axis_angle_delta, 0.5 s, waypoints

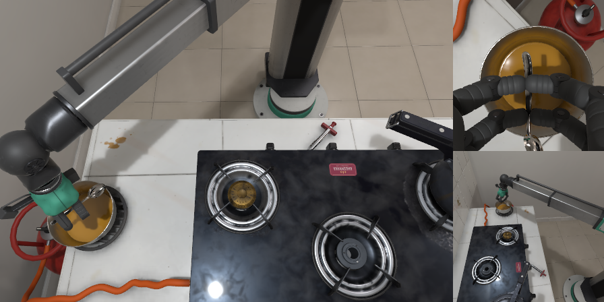R 895 -731 145, 20 -19 -96, -69 -72 0, 0, tips 18 -8 130, 18 4 130, -18 8 130, -18 -8 130. Camera 1014 -343 785, -39 -4 -92, -1 100 -4

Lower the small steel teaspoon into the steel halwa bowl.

position: 1.9 -2.8 0.1; rotation: -0.59 -0.42 0.69 0.3; gripper: 0.0; thumb: 0.0 0.2 -0.1; index: 0.0 -0.2 -0.1; middle: 0.0 -0.2 -0.1; ring: 0.0 0.3 -0.2
